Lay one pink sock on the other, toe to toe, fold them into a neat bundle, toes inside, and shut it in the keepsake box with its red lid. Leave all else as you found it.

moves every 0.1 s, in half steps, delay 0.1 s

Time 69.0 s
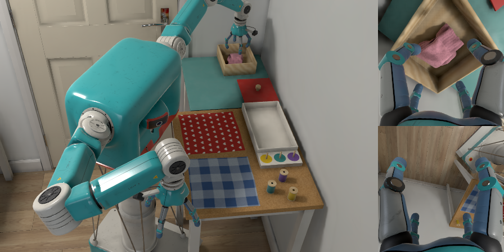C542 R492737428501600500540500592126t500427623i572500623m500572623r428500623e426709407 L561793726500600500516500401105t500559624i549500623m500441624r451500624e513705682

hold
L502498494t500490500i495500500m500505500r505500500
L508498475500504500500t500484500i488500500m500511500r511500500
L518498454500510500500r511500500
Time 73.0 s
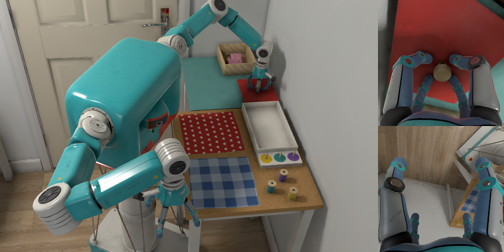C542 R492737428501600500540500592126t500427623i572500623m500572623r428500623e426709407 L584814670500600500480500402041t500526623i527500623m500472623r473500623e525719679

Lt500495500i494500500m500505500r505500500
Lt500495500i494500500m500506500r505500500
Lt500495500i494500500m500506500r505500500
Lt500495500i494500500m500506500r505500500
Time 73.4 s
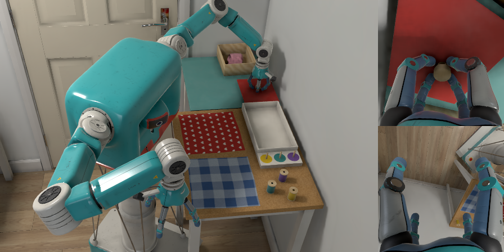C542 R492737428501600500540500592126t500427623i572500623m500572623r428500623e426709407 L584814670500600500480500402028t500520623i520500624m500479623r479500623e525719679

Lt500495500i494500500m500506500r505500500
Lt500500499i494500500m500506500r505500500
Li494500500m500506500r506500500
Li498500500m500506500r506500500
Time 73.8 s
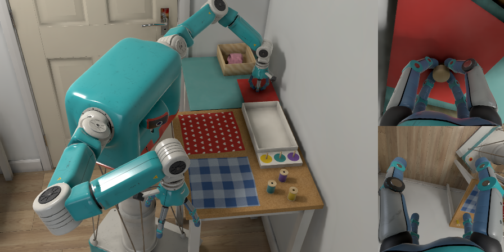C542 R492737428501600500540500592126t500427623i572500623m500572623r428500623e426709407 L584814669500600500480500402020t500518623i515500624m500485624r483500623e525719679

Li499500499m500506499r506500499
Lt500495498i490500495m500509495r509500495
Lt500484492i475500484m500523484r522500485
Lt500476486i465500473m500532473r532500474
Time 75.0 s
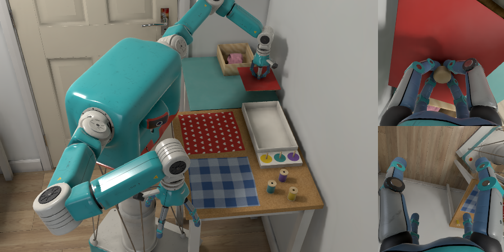C542 R492737428501600500540500592126t500427623i572500623m500572623r428500623e426709407 L583796673500600500480500402011t500515621i510500622m500491622r488500622e520709680

L467480583
L463492593500498500500
L463496593
L463496593
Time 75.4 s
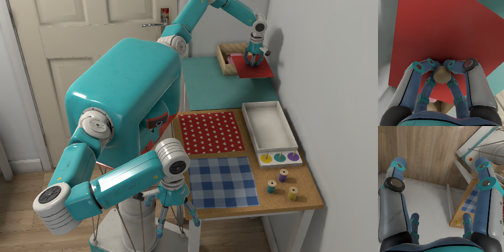C542 R492737428501600500540500592126t500427623i572500623m500572623r428500623e426709407 L575793693500600499481499402011t500515621i510500622m500491622r488500622e514702681

L463496593502498500500
L461498593
L463498591
L465498587
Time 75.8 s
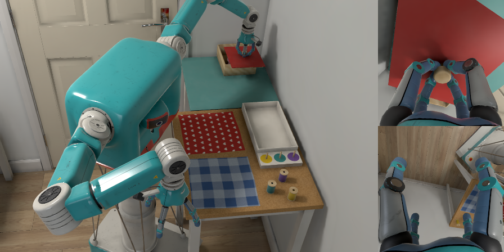C542 R492737428501600500540500592126t500427623i572500623m500572623r428500623e426709407 L567793713500600500482500402011t500515621i510500622m500491622r488500622e513703681

L468498579
L475496560500498500500
L483496541
L492496521m499531474
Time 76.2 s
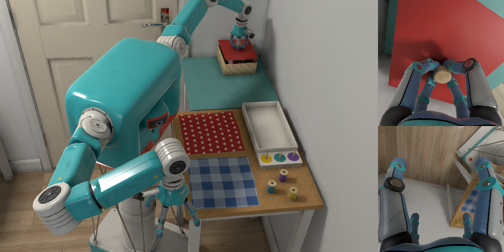C542 R492737428501600500540500592126t500427623i572500623m500572623r428500623e426709407 L562793726500600500483500402011t500515621i510500622m500491622r488500622e514706682

hold
hold
hold
L502506500511500493500i467499472m499531474
L504514498519500488500i467499472m499531474r532499475
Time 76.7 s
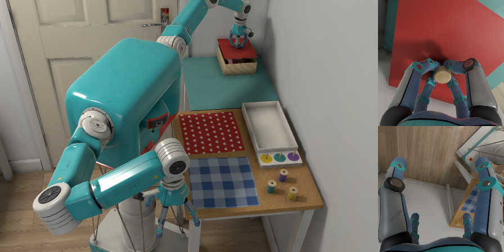C542 R492737428501600500540500592126t500427623i572500623m500572623r428500623e426709407 L561794728501600501483501401011t500515621i510500622m500491622r488500622e514706682

L500514496513500491500i467499472m499531474r532499475
L500512498506500496500i467499472m498531474r532499475
L498508498502500498500i467499472m498531474r532499475
L496504494t500477485i467499472m498531474r532499475
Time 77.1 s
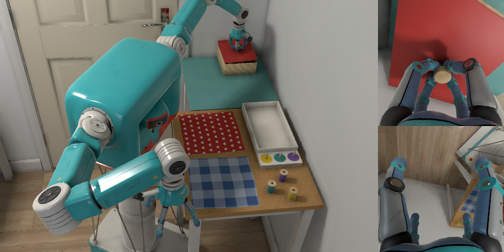C542 R492737428501600500540500592126t500427623i572500623m500572623r428500623e426709407 L562797728506599510483511402011t500515621i510500622m500491622r488500622e513704682

L493498493i467499472m498531474r532499475
L493498493i467499472m498531474r532499475
L498502496496500502500i467499472m498531474r532499475
L500506500494500504500i466499472m498531474r532499475
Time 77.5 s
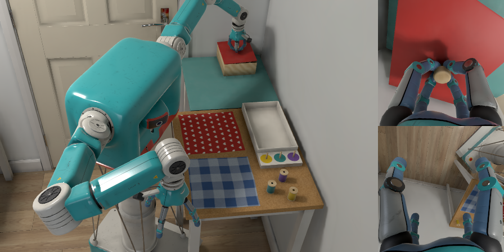C542 R492737428501600500540500592126t500427623i572500623m500572623r428500623e426709407 L561798726506599510483511402011t500515621i510500622m500491622r488500622e512703682

L500508502494500504500i467499472m498531474r532499475
L500506502494500504500i466499472m498531474r532499475
L500508502494500502500i466499472m498531474r532499475
L500510502i466499472m498531474r532499475
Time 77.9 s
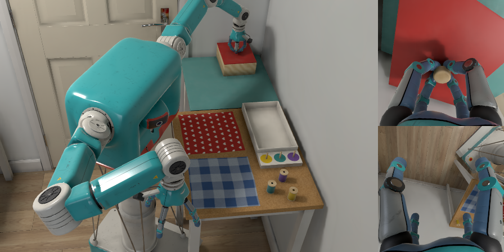C542 R492737428501600500540500592126t500427623i572500623m500572623r428500623e426709407 L561799726503600505483505402011t500515621i510500622m500491622r488500622e514708682

Li467499472m498531474r532499475
L500506502500500502500i467499472m498531474r532499475
Li467499472m498531474r532499475
L500506502500500500500i467499472m498531473r532499475
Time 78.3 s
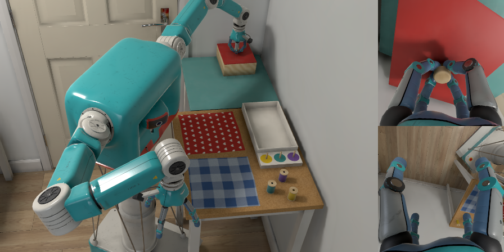C542 R492737428501600500540500592126t500427623i572500623m500572623r428500623e426709407 L561800726502600504483504402010t500515621i510500622m500491622r488500622e515709683

Li467499472m498531473r532499475
Lt500482489i473499481m498525482r525499483
Lt500494497i490499495m499509495r510499496
Lt500501500i501500500m500499500r499500500
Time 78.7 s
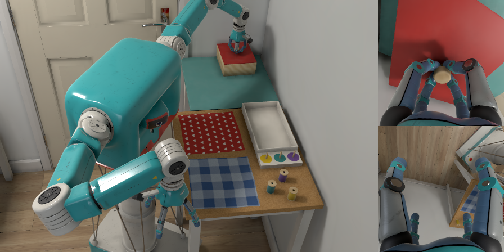C542 R492737428501600500540500592126t500427623i572500623m500572623r428500623e426709407 L561800726502600504483504402011t500515621i510500622m500491622r488500622e514709683

Lt500502500i502500500m500498500r498500500
Lt500503500i503500500m500497500r497500500
Lt500504500i504500500m500496500r496500500
Lt500516502i518500501m500480500r484500501
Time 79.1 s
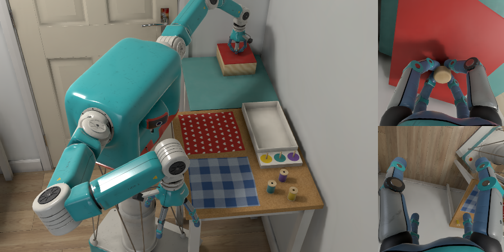C542 R492737428501600500540500592126t500427623i572500623m500572623r428500623e426709407 L561800726502600504483504402015t500517620i512500621m500489622r486500621e515709683

Lt500519503i522500502m500477501r480500502
Lt500521503i523500501m500479501r479500502
Lt500519503i518500501m500492501r483500502
L498508496t500516502i510500500m500500501r488500501
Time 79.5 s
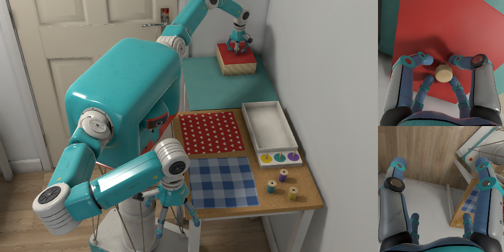C542 R492737428501600500540500592126t500427623i572500623m500572623r428500623e426709407 L561800727502600504483504402049t500530621i532500623m500468623r470500622e515709683

Lt500503501i497500499m500505499r502500499
Lt500487498i477500494m500519494r521500494
Lt500476492i463500485m500531484r536500484
Lt500473489i463500481m500533481r537500481
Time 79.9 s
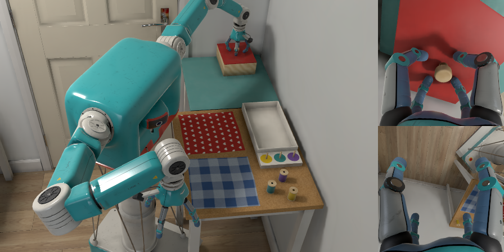C542 R492738428501600500540500592126t500427623i572500623m500572623r428500623e426709407 L561800726502600503483503402039t500530621i526500620m500477620r475500620e515709683

L500502502t500480490i475500485m500523485r525500485
L500478502t500497500i492500496m500506496r509500496
L498456500t500515507i514500506m500484507r486500506
L496440498t500527507i530500508m500467508r470500508
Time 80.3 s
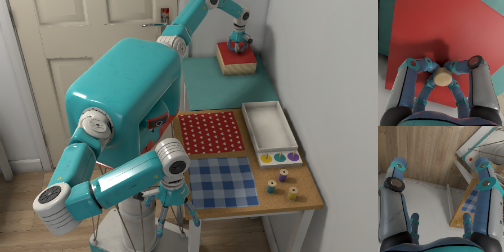C542 R492737428501600500540500592126t500427623i572500623m500572623r428500623e426709407 L561798726502600503483504402013t500516616i512500615m500490615r488500616e514706682

L491434493t500529506i534500507m500464508r466500507
L476436478t500518502i526500503m500476503r473500503
L459444463t500507501i511500501r488500501
L444452452t500501500m500497500r497500500e448424478
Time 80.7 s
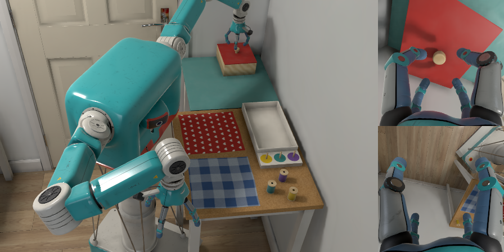C542 R492737428501600500540500592126t500427623i572500623m500572623r428500623e426709407 L557785723502600504483504402074t500544623i544500623m500457623r456500623e507693679

L438460447i499500500r501500500
L438464447
L442468453
L457476463
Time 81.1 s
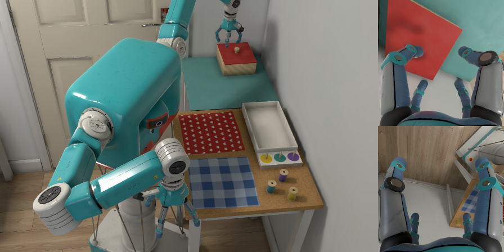C542 R492737428501600500540500592126t500427623i572500623m500572623r428500623e426709407 L544777712502600504483505402076t500544623i544500623m500456623r455500623e496678673

L472484476
L487490489
L496496498
hold
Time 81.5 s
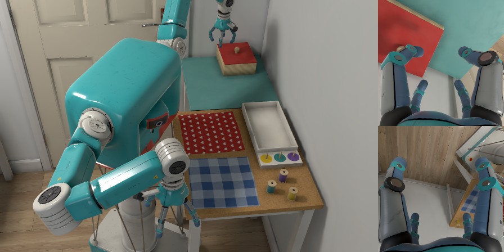C542 R492737428501600500540500592126t500427623i572500623m500572623r428500623e426709407 L539774707502600504483504402076t500544623i544500623m500456623r455500623e493675670

hold
L500498500
hold
hold
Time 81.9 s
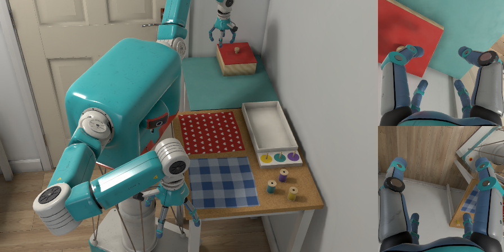C542 R492737428501600500540500592126t500427623i572500623m500572623r428500623e426709407 L539774707502600504483504402076t500544623i544500623m500456623r455500623e493675671

hold
hold
hold
hold
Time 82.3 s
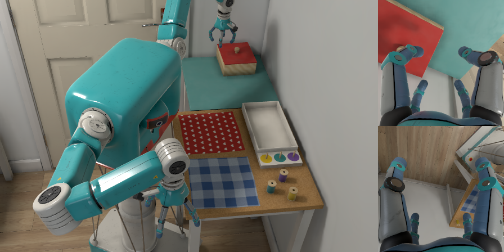C542 R492737428501600500540500592126t500427623i572500623m500572623r428500623e426709407 L539774707502600504483504402076t500544623i544500623m500456623r455500623e493675671

hold
hold
hold
hold
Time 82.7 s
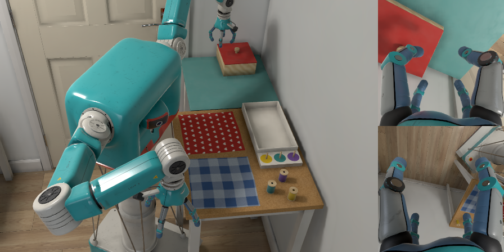C542 R492737428501600500540500592126t500427623i572500623m500572623r428500623e426709407 L539774707502600504483504402076t500544623i544500623m500456623r455500623e493675671

hold
hold
hold
hold
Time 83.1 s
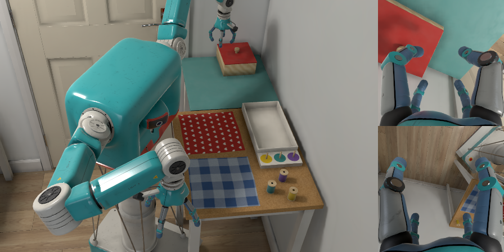C542 R492737428501600500540500592126t500427623i572500623m500572623r428500623e426709407 L539774707502600504483504402076t500544623i544500623m500456623r455500623e493675671

done
